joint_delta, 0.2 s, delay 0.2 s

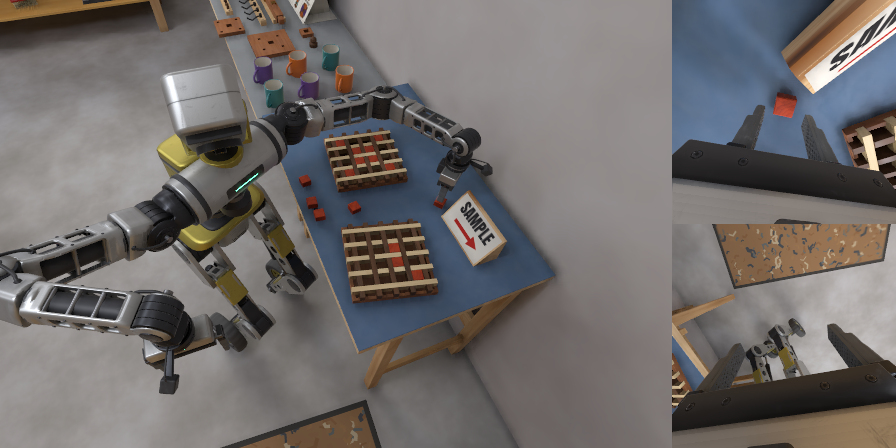R joints 2 116 14 121 -60 90 -117, 314 -345 192, 0 0 -100, -50 -86 0, 110. L joints 75 68 -66 80 -97 98 16, 458 464 62, 0 0 -100, 11 -99 0, 50. Torso joints 344. Base. Camera 649 -352 983, -33 45 -83, 78 63 3

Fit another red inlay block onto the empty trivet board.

R499501501500500500500500 L489501497504498486501500 B500500500
